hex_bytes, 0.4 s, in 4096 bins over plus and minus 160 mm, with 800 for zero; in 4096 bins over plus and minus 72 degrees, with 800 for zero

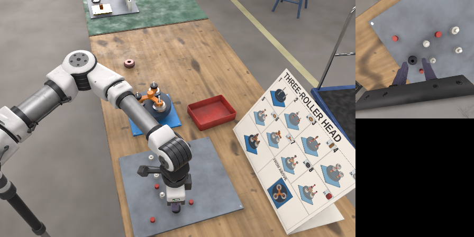R -5 793 428, 0 100 1, -8 -1 100, 37. Base. Camera 842, 0 72 69, 100 -1 0

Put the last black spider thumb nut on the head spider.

7F27AB81B7FD8007D6AAC800800800
